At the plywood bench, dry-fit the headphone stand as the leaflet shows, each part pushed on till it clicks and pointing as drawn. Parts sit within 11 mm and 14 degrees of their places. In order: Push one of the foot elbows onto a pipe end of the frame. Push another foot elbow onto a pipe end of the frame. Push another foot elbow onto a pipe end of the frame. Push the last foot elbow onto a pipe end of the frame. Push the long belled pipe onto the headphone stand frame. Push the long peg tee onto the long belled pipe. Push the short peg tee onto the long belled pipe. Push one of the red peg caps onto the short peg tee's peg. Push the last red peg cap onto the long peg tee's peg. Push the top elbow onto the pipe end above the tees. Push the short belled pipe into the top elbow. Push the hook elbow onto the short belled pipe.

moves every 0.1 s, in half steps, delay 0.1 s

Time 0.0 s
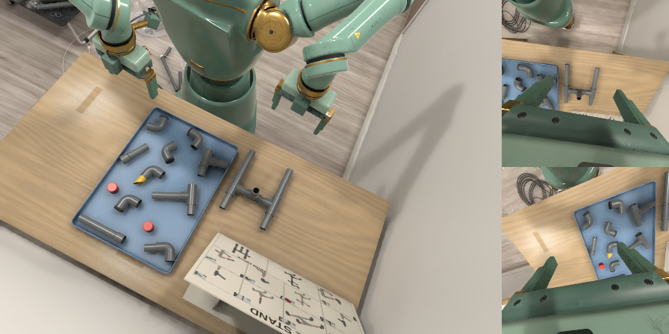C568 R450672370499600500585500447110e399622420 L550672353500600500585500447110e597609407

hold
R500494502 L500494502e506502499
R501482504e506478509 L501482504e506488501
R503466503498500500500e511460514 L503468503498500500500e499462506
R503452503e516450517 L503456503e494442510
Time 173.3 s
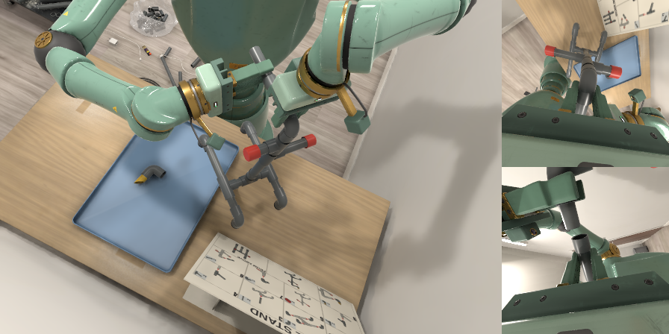C568 R524619346590490542505599513020e420645366 L531625324486599506410490458024e592588366

hold
R500498502
hold
hold
R498498502 L500496502500498500500
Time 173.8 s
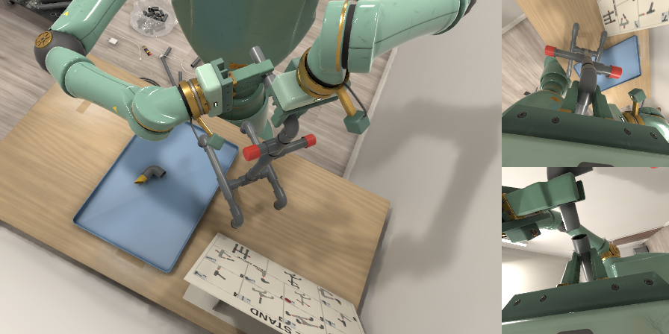C568 R524619346590490542505599513020e420645366 L530625324487599506410490458024e592588366

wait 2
R500498502
hold
R502496500500502502500
R503492493500504502500
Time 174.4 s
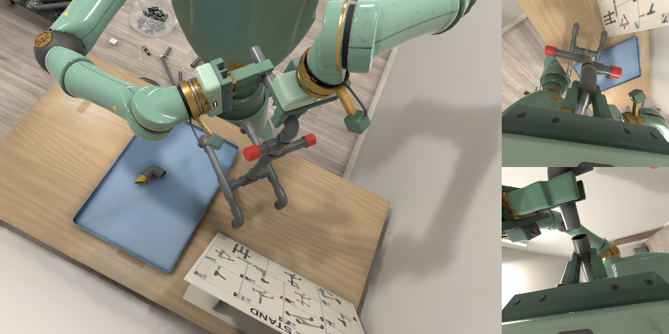C568 R524619346590490542505599513020e420645366 L530625324487599506410490457024e592588366

R502492491
R504496491500502500500
R504500491
R506500490
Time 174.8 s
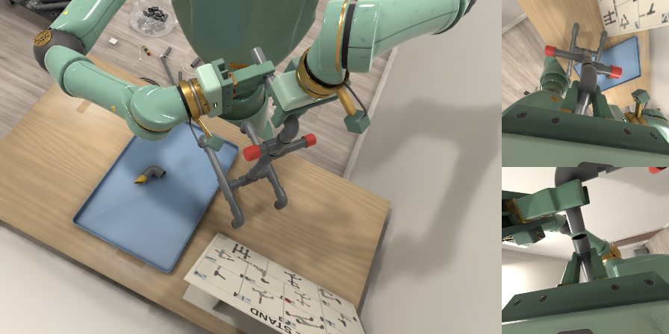C568 R525618343591491540504599514020e421644365 L530625324487599506410490457024e592588366

R506500490
R506500490
R505500493
hold
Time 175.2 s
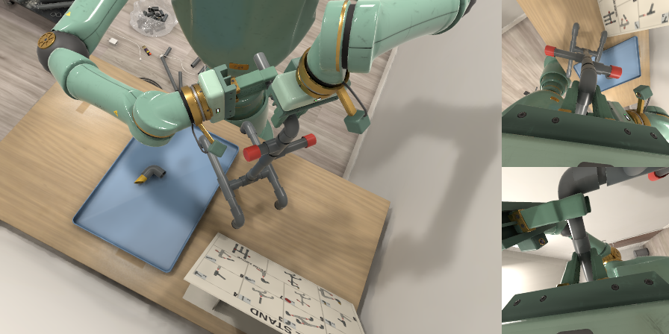C568 R526618341591491540504599514020e423644364 L530625324487599506410490457024e592588366

hold
hold
R503500497
R504500491
R506500489
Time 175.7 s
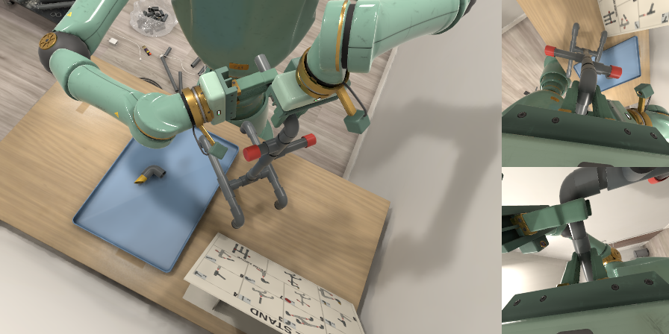C568 R526618340591491540504599514020e424643364 L530625324487599506410490457024e592588366

R506500490
R506500490500502500500 L497496507
R508500488 L495496513
R507500486500504502500 L493494516
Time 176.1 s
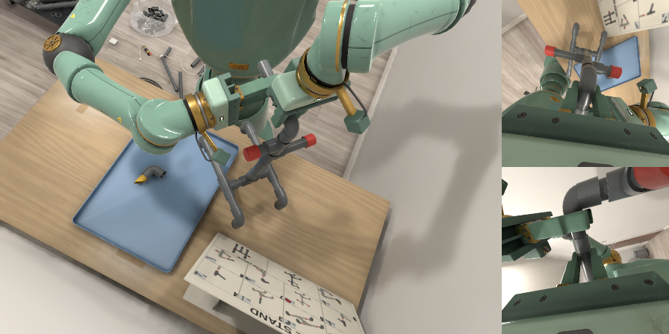C568 R527619338591491540504599514020e426643363 L531625324487599505410490457024e592588366

R509500484500508502500 L490494519502502502500
hold
L488496519
R500500492500504500500 L492498512
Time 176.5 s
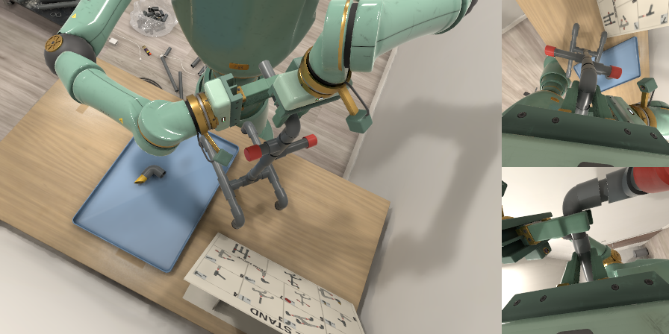C568 R528618338591491541504599514020e427643363 L531625324487599505410490457024e593588366

R498500500500502500500e494494501 L495498505500500500500
R497498503 L498498500
R497498505
R499498504500500500500
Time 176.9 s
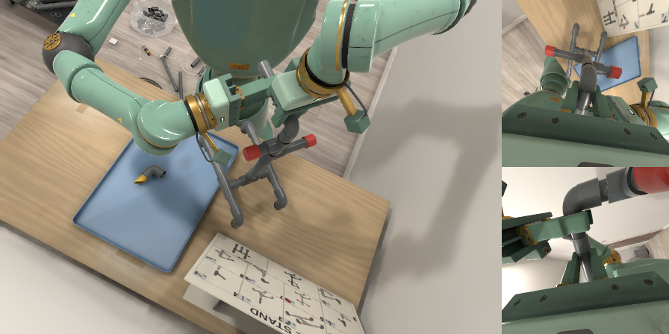C568 R527619338591491540504599514020e426642363 L530625324487599505410490458024e592588366

R499498504
hold
hold
R500498502
R500498502500500500527 L500496502498500500500
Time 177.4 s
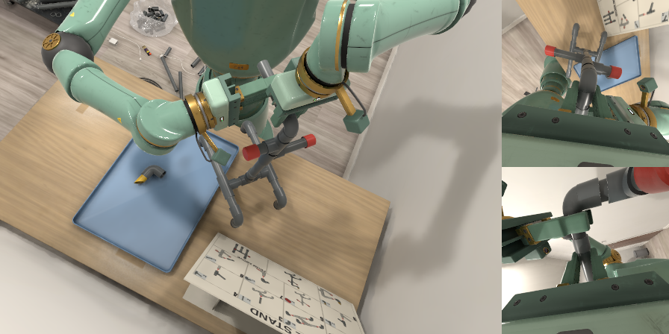C568 R527619338591491541504599514020e426642363 L530625324487599505410490458024e592588366

R500498502
R500498502
hold
R498500500
R489500498
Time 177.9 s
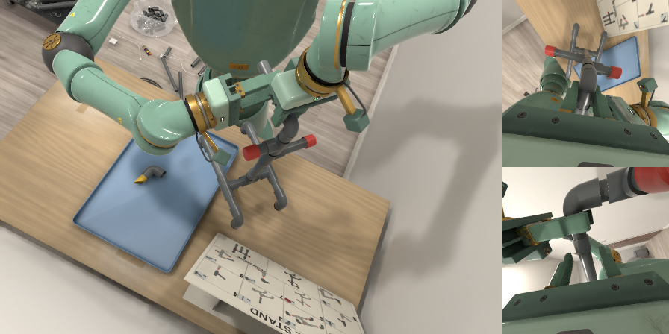C568 R527618338591491541504599514047e426642363 L530625324487599505410490458024e592588366

R478500492
R460502484
R448506478498500502504 L500496502
R449516482495500503500 L506498501
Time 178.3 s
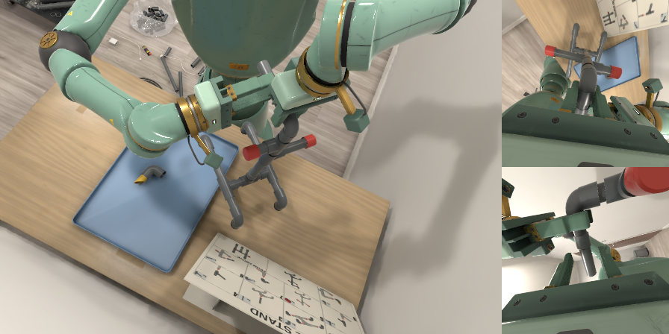C568 R523619336591491541504599514047e424642364 L530625324487599505410490458024e592588366

R456528493489500506500 L516500501
R453558502477498515500 L540504497
R447584511464498524500 L562508495502498500500
R439604513455498530500 L578512493
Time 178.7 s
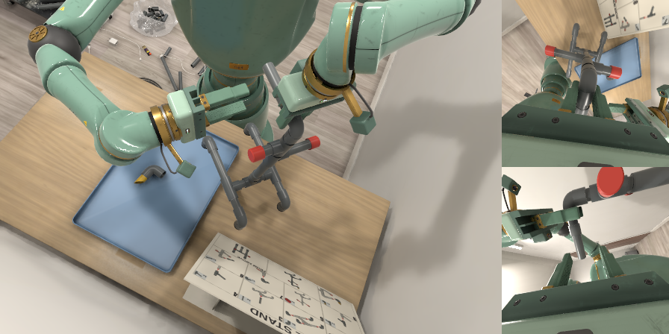C568 R512626333591500541498600505051e418642367 L534626324487599505410490458024e596589367

R433614512452498533500 L587514494500498500500
R429620511450498535500 L590514491500498500500
R429618511450498535500 L590512491500496500500
R428618509450498535500e450488544 L578510493
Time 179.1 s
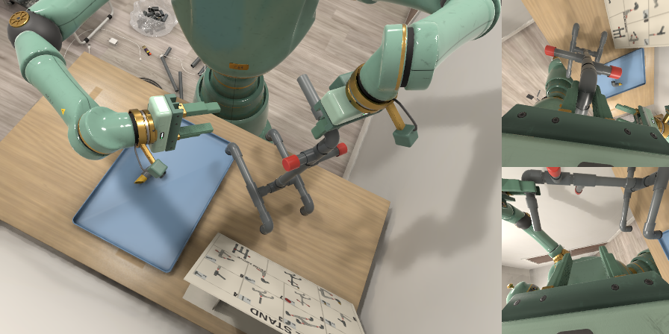C568 R496654336586538534472590467051e405640376 L555631321487599505411490456024e612592371

R428616507450496533500 L562508495500498500500
R428616505450496533500 L538504498
R427614503452498535500 L518500500
R425614502450500535500
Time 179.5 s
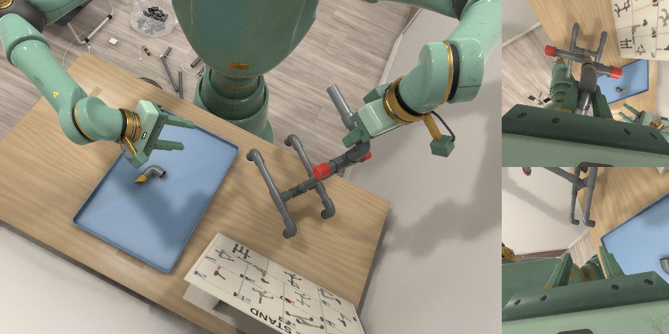C568 R481679337572567516454564438051e395640386 L566633320487599505411490455024e617594373

R427614502450500533500
R429612501450498533500
R431606501452498533500
R441588501459500529500
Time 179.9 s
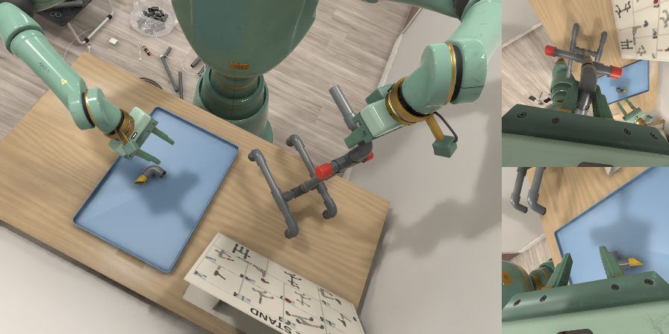C568 R465703337553584488444524421051e388643398 L567633320487599505411491455024e617593373

R455568501470500521500
R474538502482500512500
R488516501
hold
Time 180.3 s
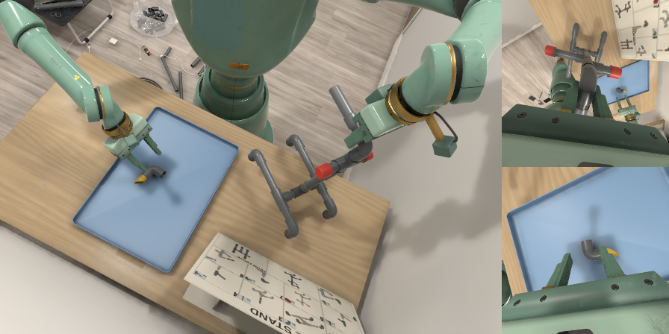C568 R457715337542586472443502418051e387645402 L567633320487599505411491455024e617594373

hold
R500500502
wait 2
R500498500498500500500
R502502500
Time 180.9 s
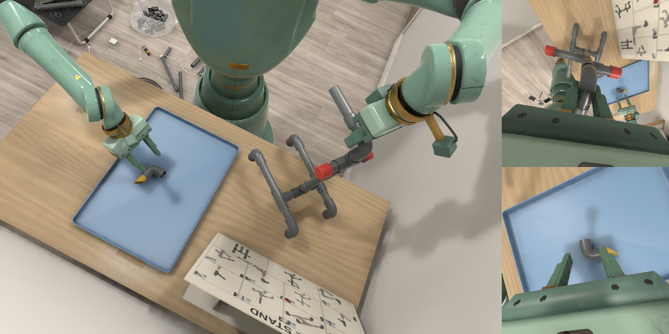C568 R456716337541587472443501418051e387645402 L567633320487599505411491455024e617593373

R506512499
R511526494
R518542488500498502500e518516471
R522550487
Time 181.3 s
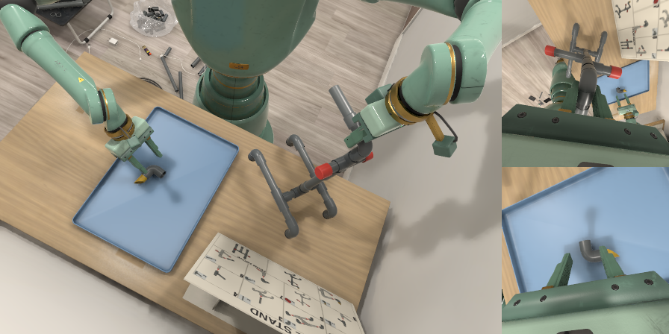C568 R458719336541586471443500418051e388647401 L567633320487599505411491455024e617593373

R522546487
R517534492
R509520494
R503508497
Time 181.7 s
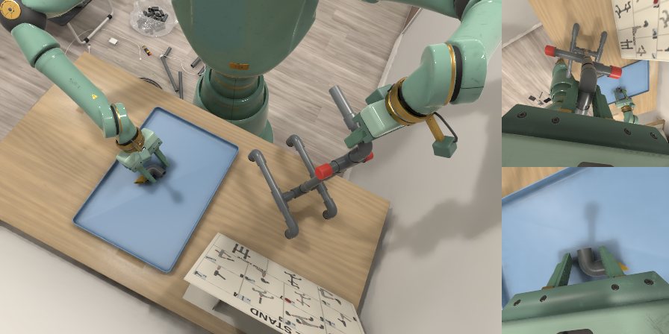C568 R462729333541587472443500417051e393652394 L567633320487599505411491455024e617593373

R502502500
hold
hold
R500498502500500500460
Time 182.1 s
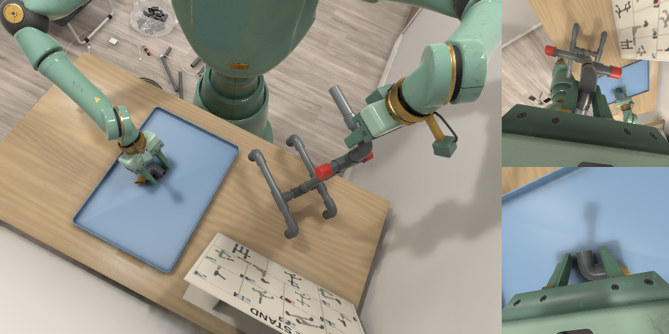C568 R463730333541587472443500418051e393652394 L567633320487599505411491455024e617593373

R500498502500500500460
R500498500500500500461
hold
hold
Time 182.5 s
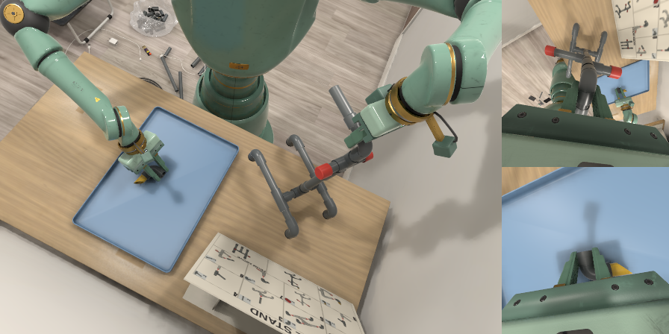C568 R463730332541587472443500418026e393652394 L567633320487599505411491455024e617593373

hold
R500486502 L495494497502492502500
R498470502 L490494490504482501500
R498450502 L482494481504470499500
R500432502498498500500 L474492475506458499500
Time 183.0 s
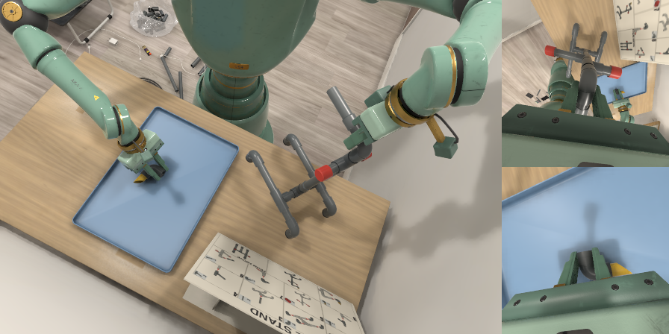C568 R463727333541587472443500418026e392651394 L566632319486599506414491449024e615593372

R507420496490494502500 L466490477508450498500
R516414490480488502500 L464492483508448498500
R527404482466478505500 L461492492508446498500
R536390476453470508500 L461492498508446500500
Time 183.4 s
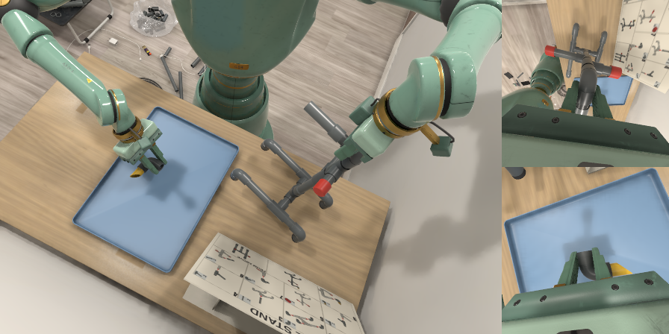C568 R464711331541585467447493415026e390645396 L559631314486599506437496422024e607593368

R543380470445466510500e497468495 L457492507508446500500
R547376469442466508500e498468492 L454494514508448498500e478494494
R547374471441464509500e501470494 L451494521510448498500e479492498
R545374474442464508500 L449492527510446500500
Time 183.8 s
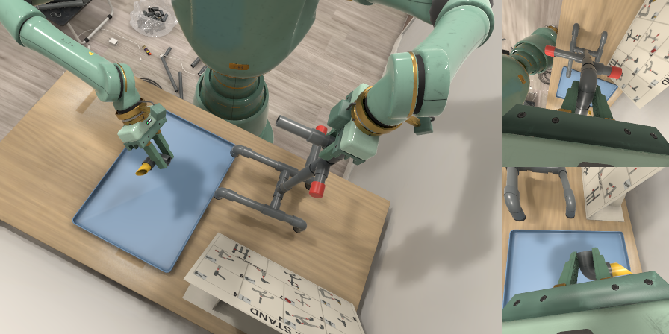C568 R473686325545572447469457415026e389639395 L550631314485599506473502404024e602593366

R545370474441464509500 L445494539510446500500
R545374474441466509500 L444496545510448500500
R548372475441464509500 L445496549508450500500
R546372478442464508500e509466484 L449496548508454500500
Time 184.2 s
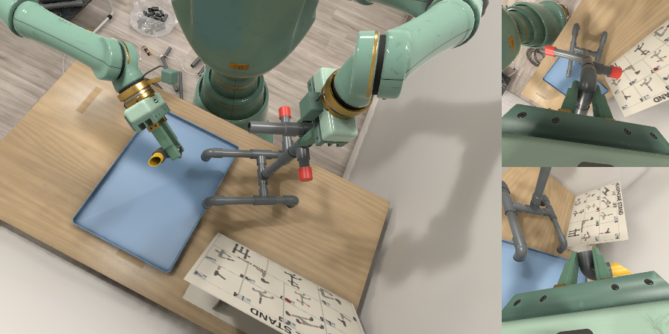C568 R484656318558547434497419441026e390632392 L537631323484598507517509402024e599592365

R547372480442464508500 L465496536506468501500
R547374480442466508500 L478496523504482501500
R545398488452472506500 L494498510502492502500
R546422496462478506500
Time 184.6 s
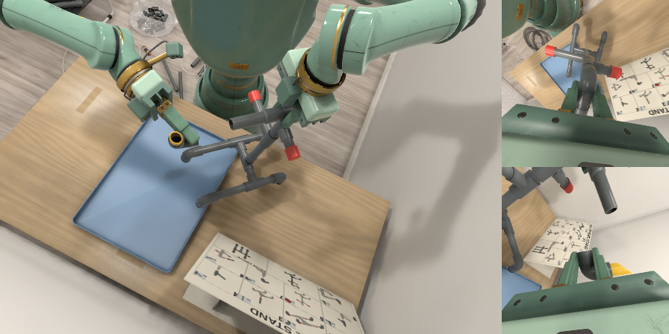C568 R494629314573524436514403480026e394624387 L530631329483598506537512408024e598592365

R542458507478488503500 L500496502
R536484513492496500500
R523498511
R511500506
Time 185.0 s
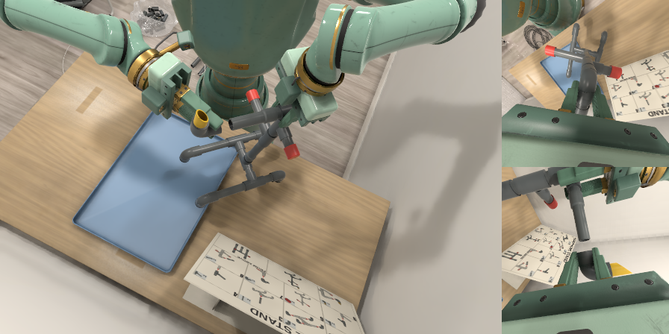C568 R502622315578517439517402495026e397624383 L530631329483598506538513408024e598592365

R503500503500500500500
R501500504
hold
hold
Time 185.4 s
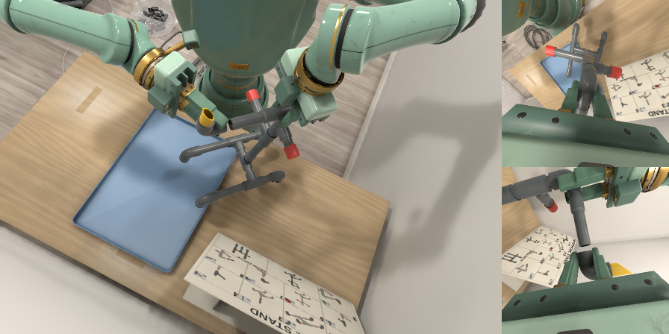C568 R503622315578517439517402495026e398624383 L530631329483598506538512408024e598592365

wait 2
R503496497501502504500
R507494494501502506500
R508496498501502504500
R507498503
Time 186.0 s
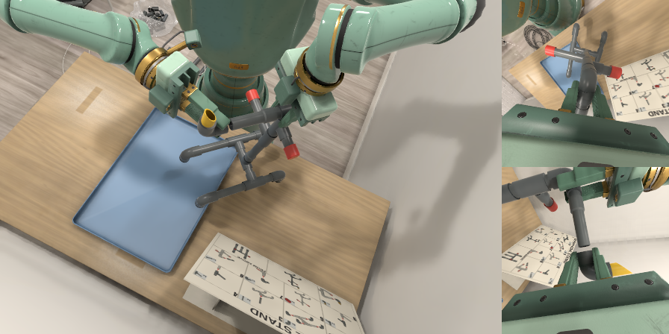C568 R504622314577520439520402494026e399622381 L530631329483598506538512408024e598592365

R510498506
R512500508
R514502507
R512500508e507496494
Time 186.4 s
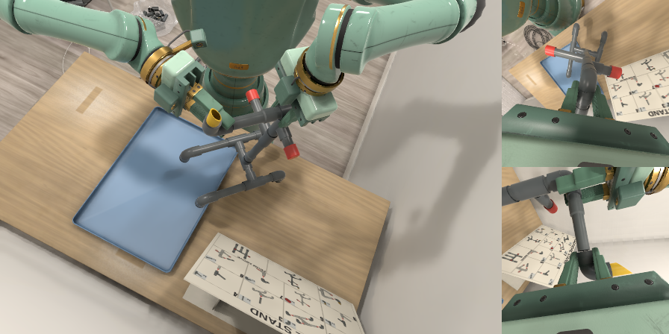C568 R506622315576520438520402494026e400623380 L530631329483598506538512408024e598592365

R507500505
R503498503
hold
hold
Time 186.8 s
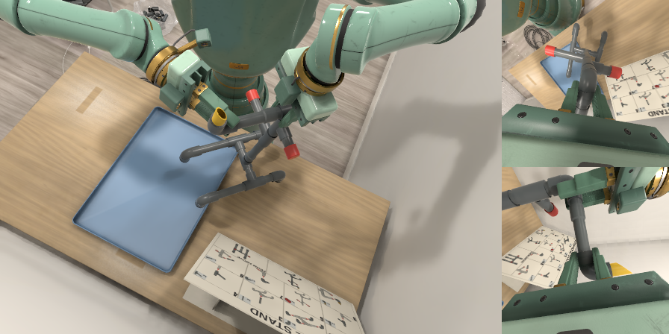C568 R508622316576520438520402494026e401622379 L530631329483598506538513408024e598592365

R505500503
R510500506
R512500508
R514500507
R516500507500498500500 L494496501
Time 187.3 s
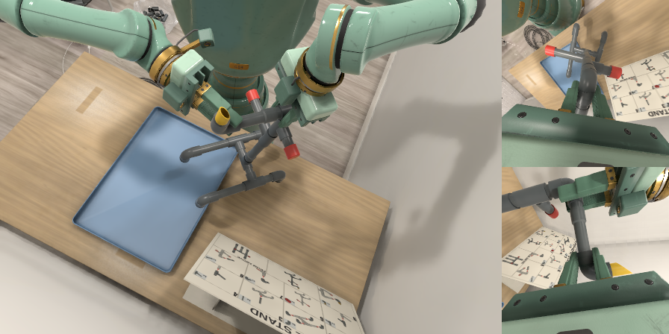C568 R509622316576520438520402494026e402623379 L530631329483598506538513408024e598592365

R518502506500496500500 L489494498
R520502506 L485494497500500502500
R524502509500496500500 L483494498
R527504511
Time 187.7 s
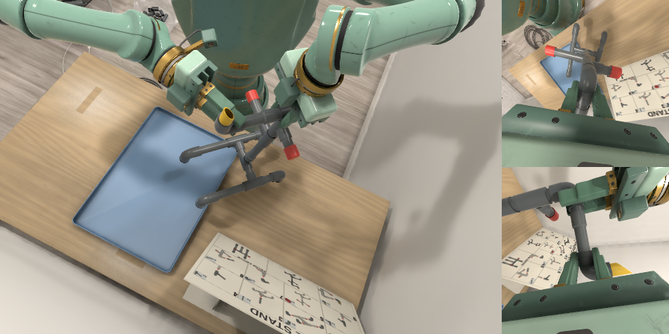C568 R510622316576519438519402493026e403623378 L530631328483598507538513409024e598592365

R525502513 L488494501
R513500512500496500500 L493494504
R502498510498498500500 L499496506500504500500
R499498506 L503496505
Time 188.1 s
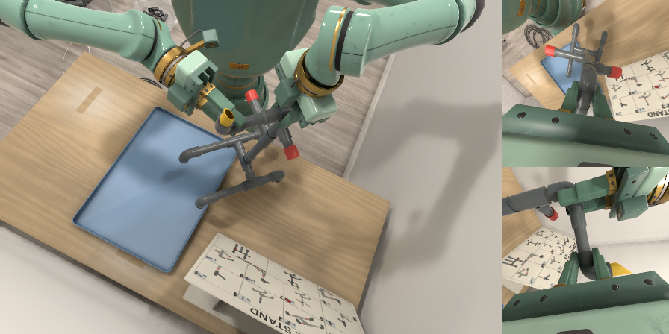C568 R510622316576519438519402493026e403624378 L530631329482598507538513409024e598592365

R497498503 L505498505
hold
hold
R494498501
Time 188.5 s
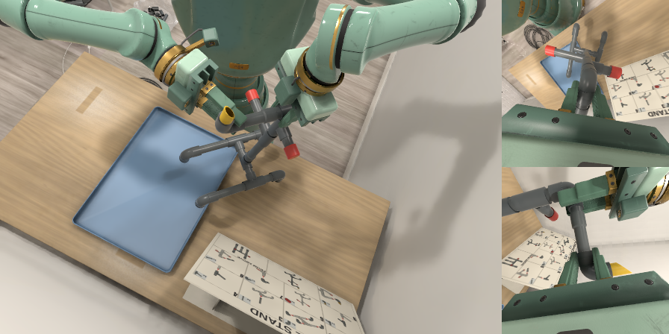C568 R511622317576519438519402494026e403624378 L530631329483598506538513408024e598592365

hold
hold
R498498500 L503496503
R500498500500500500521 L500496502502500500500
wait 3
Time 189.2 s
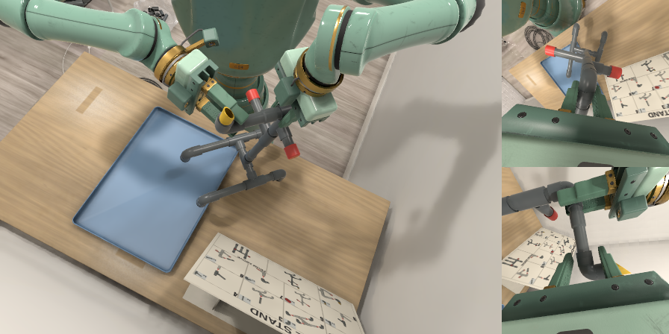C568 R511622317576519438519402493047e403624377 L530631329483598507538513408024e598592365

R499498504
R492498512
R484496520
R470490533 L500496502500500502500
R462486541 L501496504
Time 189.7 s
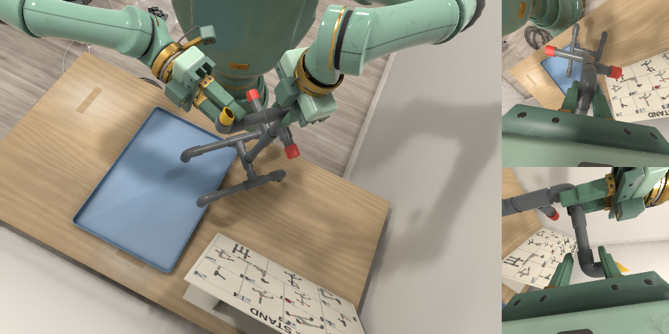C568 R508622319576519438519402494047e399624381 L530631329483598507538513408024e598592365

R456486534 L505494505500504502500
R453486520 L511490506498510502500
R446476506e468478550 L528486506498524500500
R440462497 L543482509496538501500
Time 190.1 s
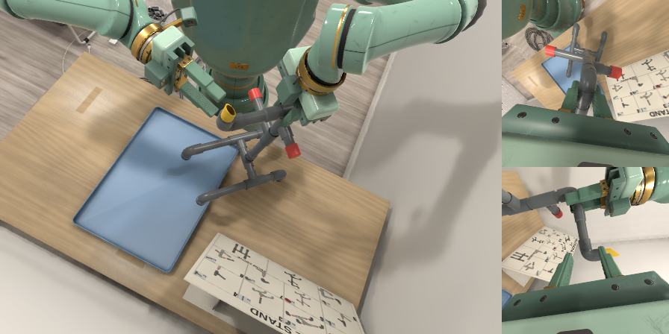C568 R500619325576519438519402494047e393623389 L531630330483598507535513407024e599592365

R456446493 L552480513496550501500
R477436491 L554480513494556501500
R504434489 L551482509494558501500
R520442489 L544484507496556501500
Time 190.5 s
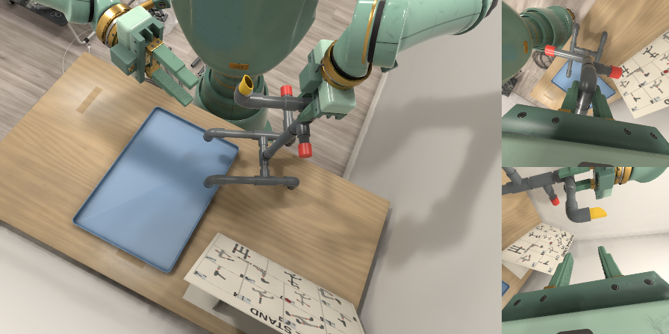C568 R490609324576519438519402494047e390617396 L541627332486599509500509400024e605590369

R517462494 L539488508496558501500
R508480498 L530492508494558499500
R502492502 L526494505494558499500
L519496502494556501500
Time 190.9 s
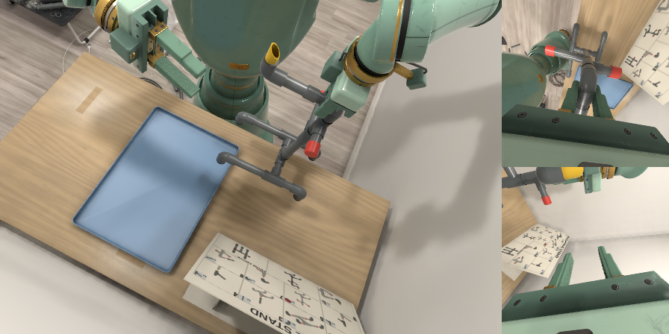C568 R493600322576519438519402493047e393613392 L550625333491599510454505412024e609588373

L514502499496556501500
L508506498496558501500
L501508496494558499500
L495510495494556499500
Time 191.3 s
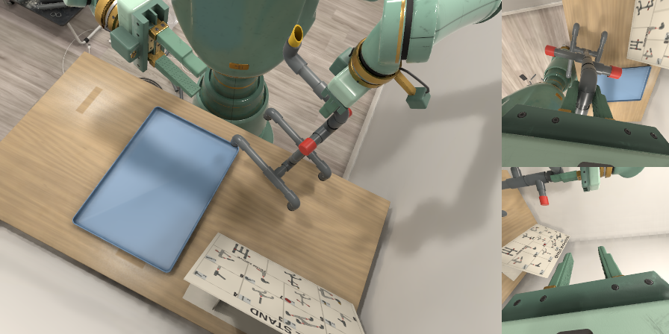C568 R494600322576519438519402493047e393613392 L553627332494599510421502439024e609587373

L490514494494556499500
L484518493496556501500
L477520491496556501500
L473524487494556501500
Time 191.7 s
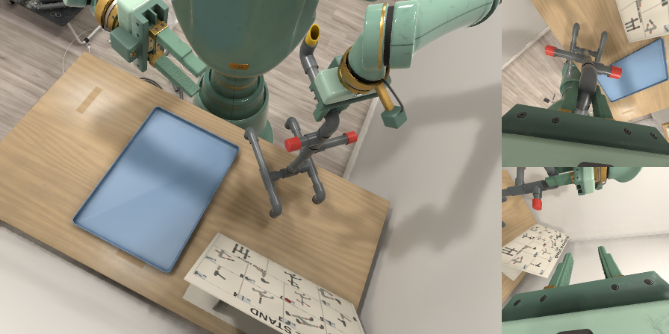C568 R493600322576519438519402493047e393613392 L551631330498600508403500477024e606588371

L466526487494558501500
L462530486494558499500
L458532485494554499500
L458534487494546501500
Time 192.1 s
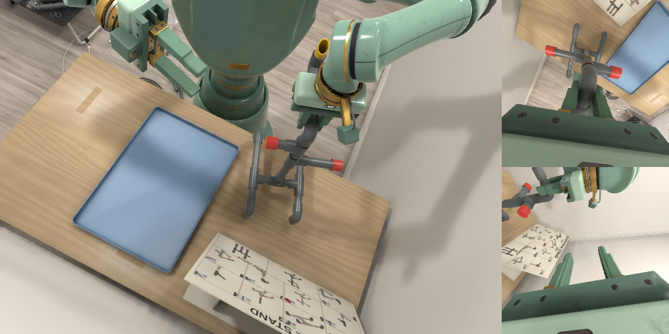C568 R493600322576519438519402493047e393613392 L544637327500600504401500515024e602590368

L469530490496532501500
L485526495498518500500
L494518499
L498510502500502500500
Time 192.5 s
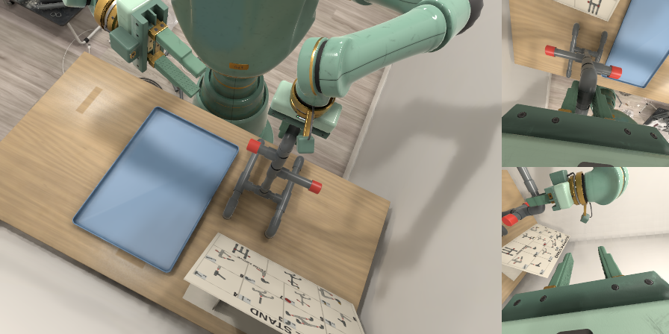C568 R493600322576519438519402493047e393613392 L537645325501600501409500541024e597594364

hold
L500500502
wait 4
R500500500
hold
hold
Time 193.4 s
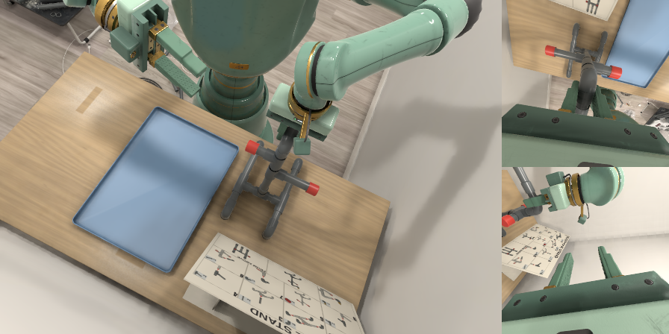C568 R493601322576519438519402493047e393613392 L537646325501600501409500541024e598594364

hold
L500502502500500500522
hold
hold
hold
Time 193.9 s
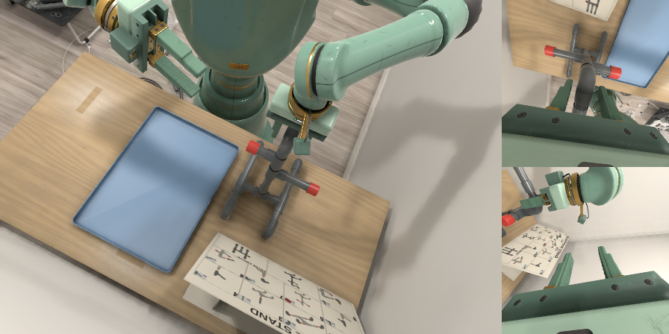C568 R493601322576519438519402493047e393613392 L537646325500600501409500541046e598594364

hold
hold
L500492500
L500480500
L500464502
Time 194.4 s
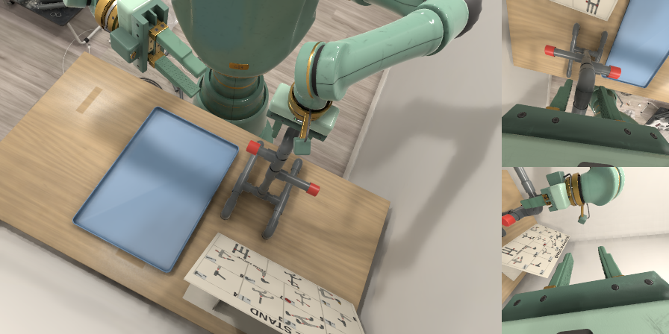C568 R493601322576519438519402493047e393613392 L537645325501600501409500541046e598594364

L498448502
L506438499
L520438496
L541436491
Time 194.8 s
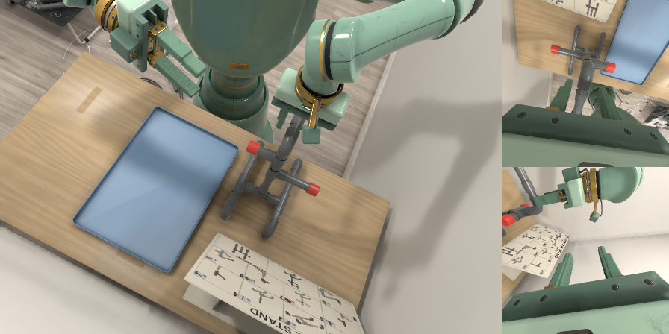C568 R493601322576519438519402494047e393613392 L539632324500600501409500541046e596587367

L564426484
L570428483
L559440487
L537462492
